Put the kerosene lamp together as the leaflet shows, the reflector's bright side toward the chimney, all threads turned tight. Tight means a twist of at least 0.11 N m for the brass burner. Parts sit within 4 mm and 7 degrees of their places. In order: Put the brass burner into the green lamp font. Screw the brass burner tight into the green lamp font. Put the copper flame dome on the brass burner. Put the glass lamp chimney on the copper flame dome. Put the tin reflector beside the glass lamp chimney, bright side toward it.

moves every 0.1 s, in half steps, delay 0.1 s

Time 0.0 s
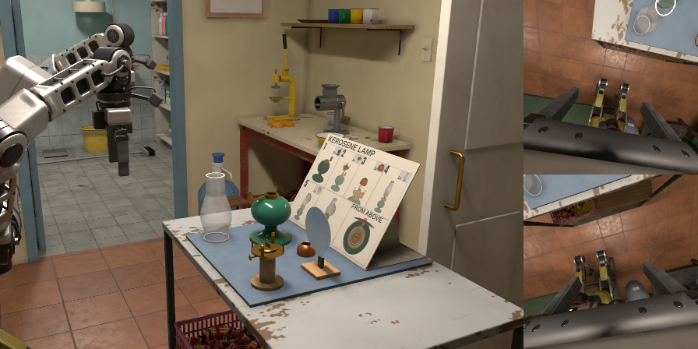C516 R429576527500600500540500408110e391549473 L412565614500600500541500409110e350545628

hold
B502500496
B509500486
B517500472
L504502500 B525499459
B532498448
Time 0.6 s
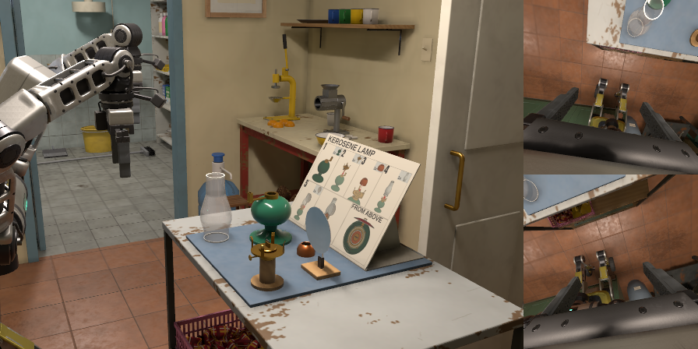C516 R432576524500600500535500406110e391549472 L420565611500600500535500406110e357544629

R501500497 B538498439
L503500498 B542498432
B543497429
B543497428
R499500498 L499500498 B542497430
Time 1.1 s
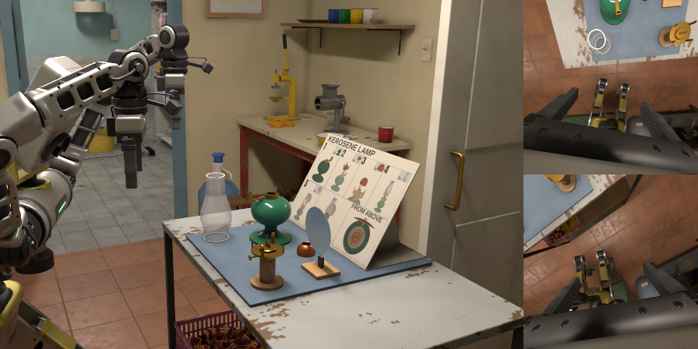C516 R442576505500600500510500401110e390549466 L453565593500600500511500401110e394545626

B540497435
B536498442
B529499452
B522499463
L497500502 B514499476
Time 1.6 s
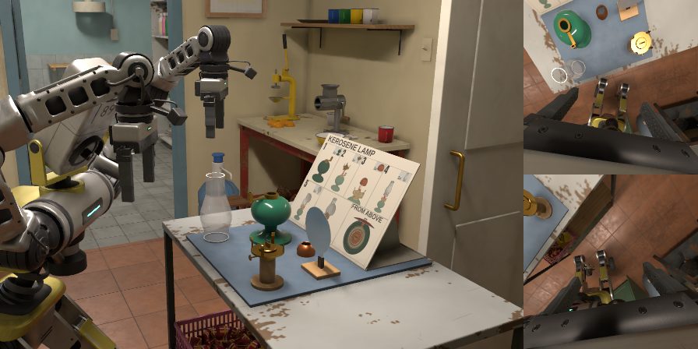C516 R448576487500600500488500401110e388549460 L478565570500600500488500401110e430545615

R501500502 L498500501
L497498504
hold
hold
hold
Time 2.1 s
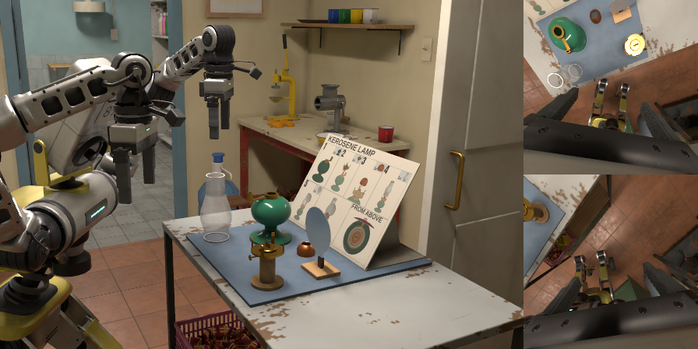C516 R448575485500600500485500401110e387549459 L480565567500600500485500401110e435545613

R500498500 L500498500
R500492500e500492500 L500492500e500492500
R500482500e500480500 L500482500e500480500
R500472500e500470500 L500472500e501470502
R500462500e500464500 L500462500e500462500
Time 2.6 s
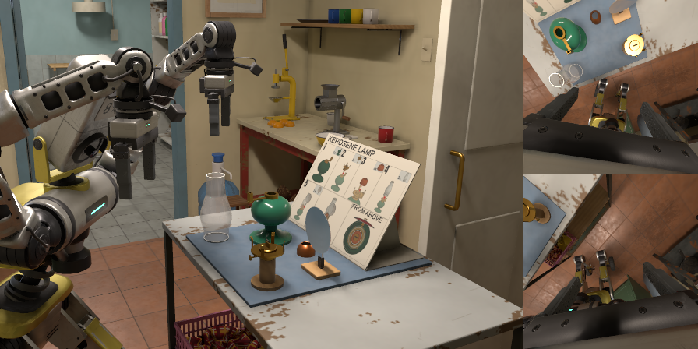C516 R448573485500600500485500401110e387547460 L480562567500600500485500401110e435543612

R500454500e501458502 L500454500e501460497
R500448500e502456503 L500448500e492454486
R500454500e501458502 L500454500e495456491
R500458500e501458502 L500456500e495458496
R500462500e499460498 L500462500e501460502
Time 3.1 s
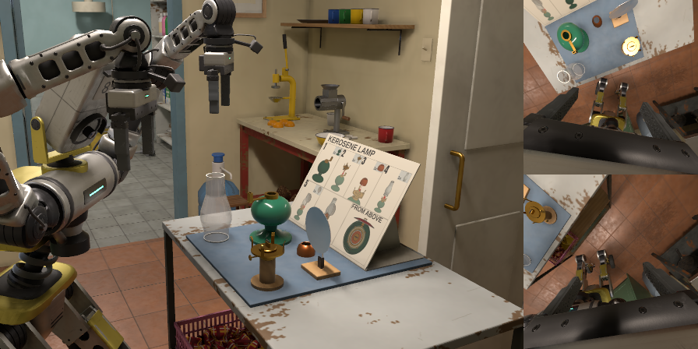C516 R448560485500600500485500401110e387536460 L480549567500600500485500401110e435531611

R500462500e499460498 L500462500e502460503
R500460500e500460500 L500460500e500460500
R500456500e501460502 L500456500e495458496
R500460500e500460500 L500460500e500460500
R500462500e500460500 L500460500e500460500
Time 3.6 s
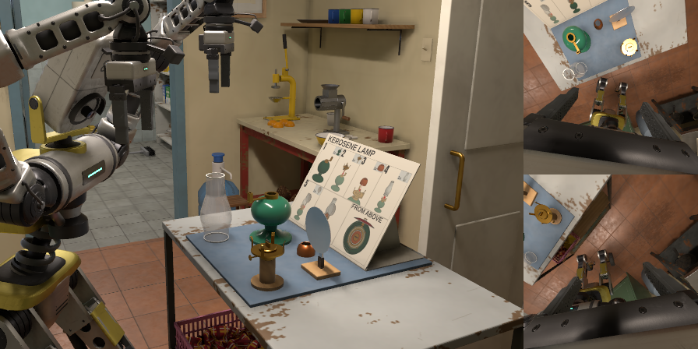C516 R448548485500600500485500401110e387524460 L480537567500600500485500401110e434520610

R500462500e499460498 L500462500e503460505
R500456500e500458500 L500458500e497458499
R500460500e500460500 L500460500e501460502
R500460500e500460500 L500458500e499458498
R500460500e500460500 L501460502e500460500
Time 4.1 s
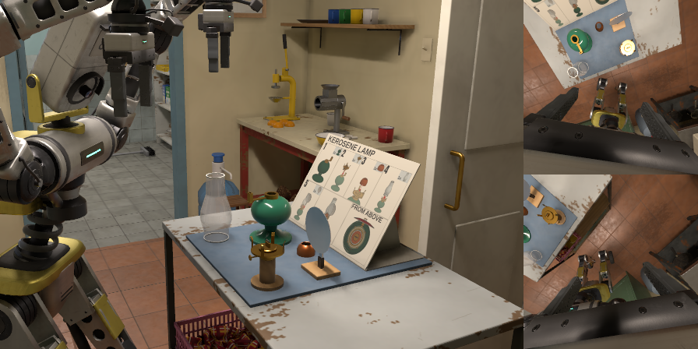C516 R448537485500600500485500401110e387513460 L480526567500600500485500401110e435508611

R500460500e500460500 L500460500e500460500
R500462500e500460500 L500462500e501460502
R500462500e499460498 L500462500e502460503
R500460500e500460500 L500460500e501460502
R500462500e499460498 L500462500e506462506
